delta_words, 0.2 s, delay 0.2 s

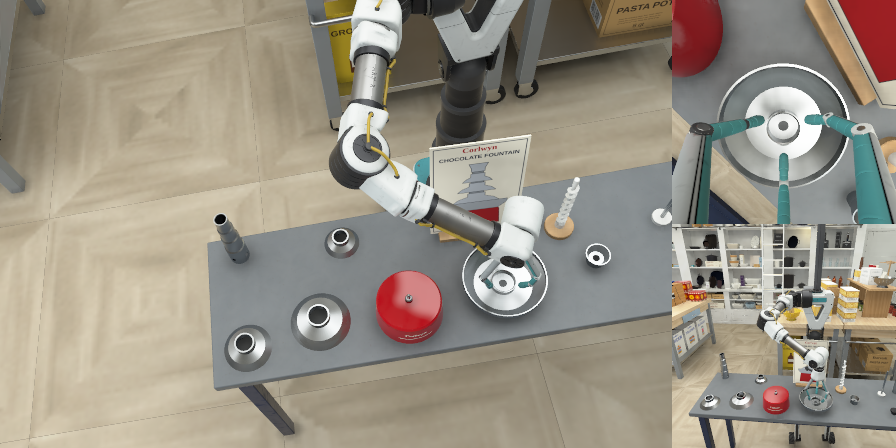R 242 1477 638, -1 100 0, 87 0 49, 70, tips 0 -41 200, 37 21 200, -36 21 200. Base. Camera 1519, -10 87 48, 99 11 0

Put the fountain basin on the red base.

R right 1 down 22 tipaway 0 close 26t500508500i493495500m508496500 B500500500
